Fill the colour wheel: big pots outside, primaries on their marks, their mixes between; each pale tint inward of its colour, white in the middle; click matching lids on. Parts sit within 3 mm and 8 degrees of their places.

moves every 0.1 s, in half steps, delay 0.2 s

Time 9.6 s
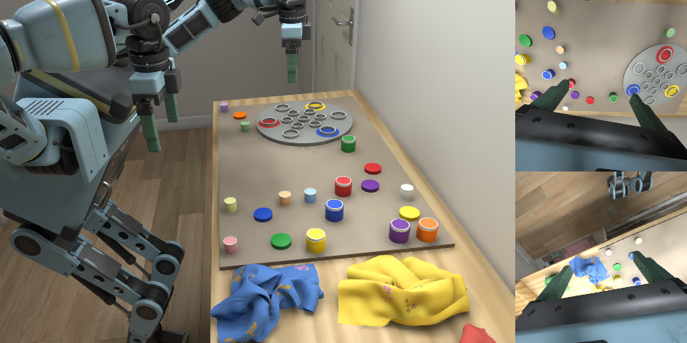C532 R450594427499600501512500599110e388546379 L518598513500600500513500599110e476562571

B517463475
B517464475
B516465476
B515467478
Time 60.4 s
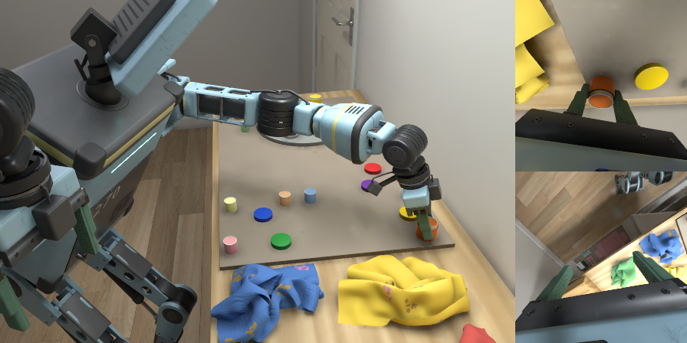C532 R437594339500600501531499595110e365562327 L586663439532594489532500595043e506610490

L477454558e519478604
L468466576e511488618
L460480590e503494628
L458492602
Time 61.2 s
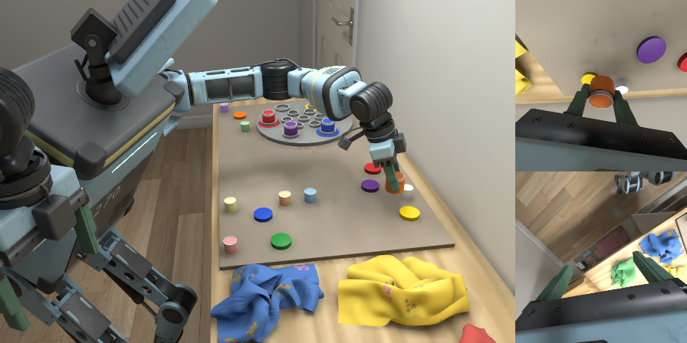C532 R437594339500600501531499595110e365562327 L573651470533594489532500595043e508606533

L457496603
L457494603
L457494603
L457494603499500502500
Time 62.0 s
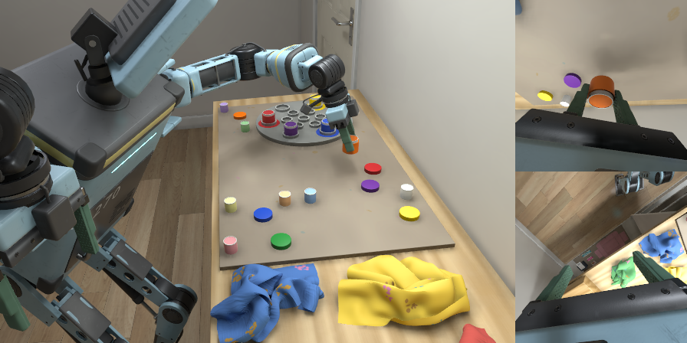C532 R437594339500600501531499595110e365562327 L554649515533594489532500595043e485606574

L457494603
L457494603
L458494602
L458494602
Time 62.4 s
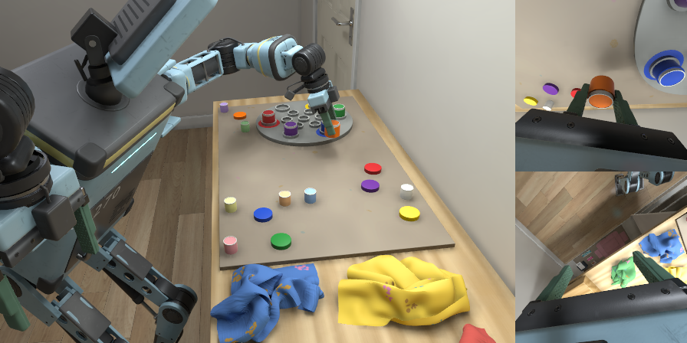C532 R437594339500600501531499595110e365562327 L545647538533594489532500595043e467605587

L459494604
L459494604e424500524
L457494603e429506517
L458494602
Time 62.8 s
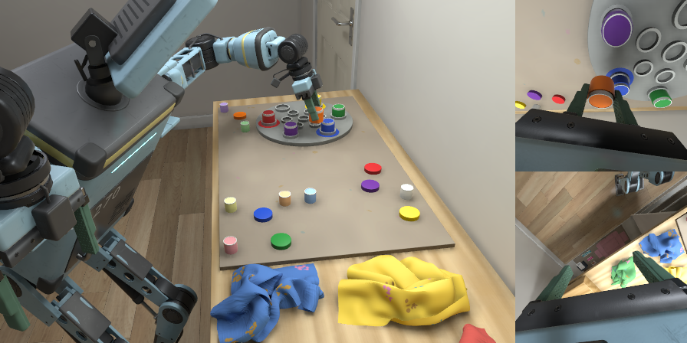C532 R437594339500600501531499595110e365562327 L534646563533594489532500595043e445604596

L457496603
L458494602
L457494603
L457496603
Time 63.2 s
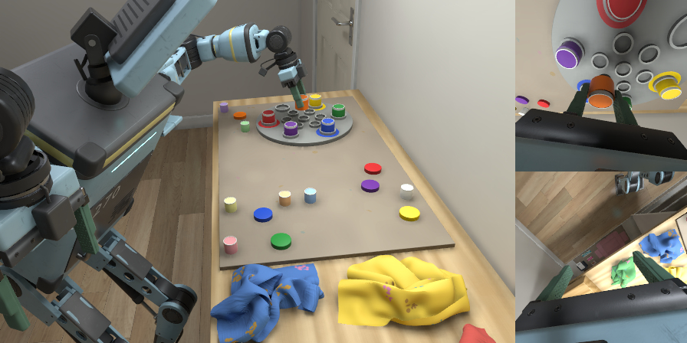C532 R437594339500600501531499595110e365562327 L526645583532594489532500595043e434604598

L458498602e468508500
L460514596
L464536585
L475546559
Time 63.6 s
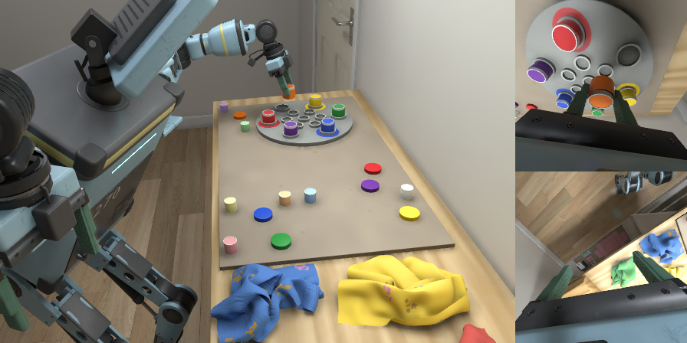C532 R437594339500600501531499595110e365562327 L517644605532594489532500595043e425604598

L488546530
L496534509
L499518502
L500506500
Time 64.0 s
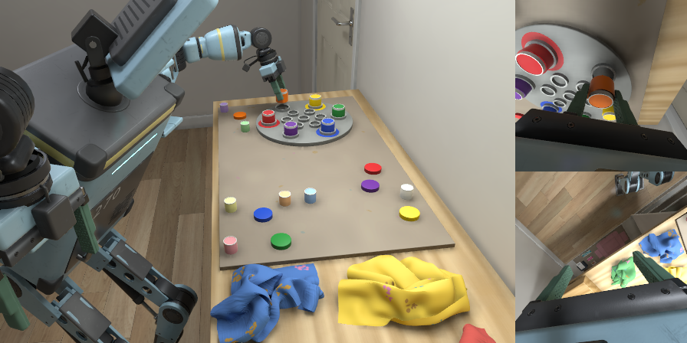C532 R437594339500600501531499595110e365562328 L513654615532594489532500595043e421606598

hold
hold
L503512499
L503522497
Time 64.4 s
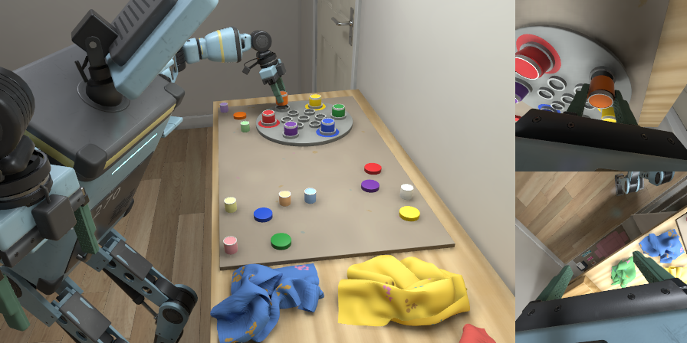C532 R437594339500600501531499595110e365562328 L512655616532594489532500595043e421606598

L501524498
L500522500
L500514500
L500506500
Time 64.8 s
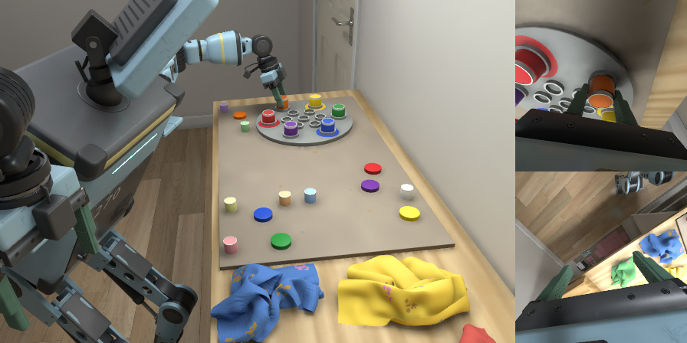C532 R437594339500600501531499595110e365562328 L513660615532594489532500595043e422606598

hold
hold
L500502500500500500512
L500500500
hold
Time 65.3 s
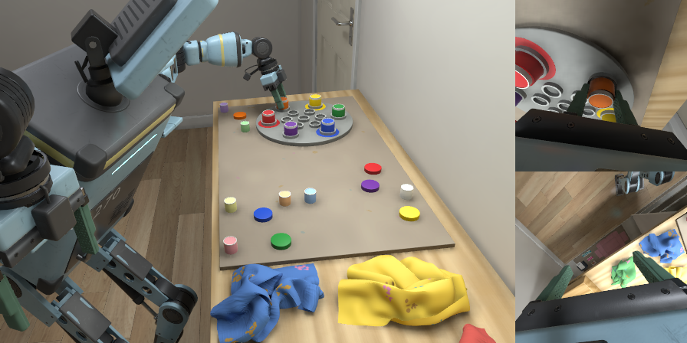C532 R437594339500600501531499595110e365562328 L513661615533594489532500595043e422606598

L500496500
L500482500500496504500
L498464499500492506500e508498501
L491438494500488511500e506492500
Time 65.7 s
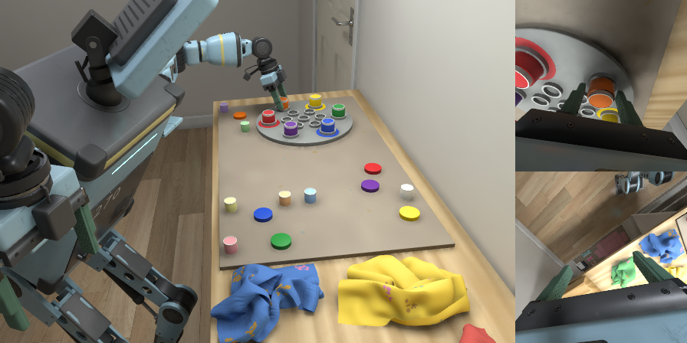C532 R437594339500600501531499595110e365562328 L513661615533594489532500595055e421606598

L482422486502486516500e506482500
L461436463503484519500e487482499
L441464442502484516500e458486496
L430498433502484516500e448490495
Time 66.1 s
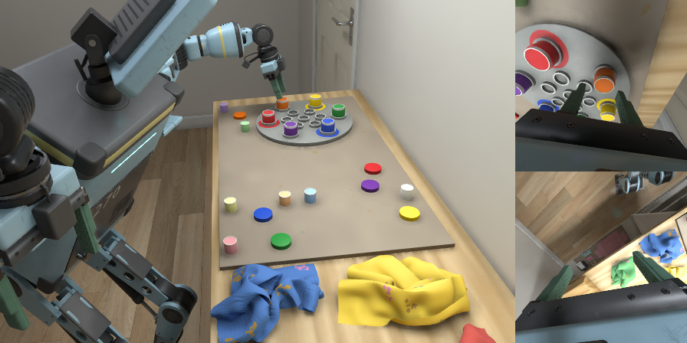C532 R437594340500600501531499595110e365562327 L511648614526596492524501597055e423604598

L428524431502484518500e451496494
L428536431502484518500
L428538431500484517500
L432540432500484517500
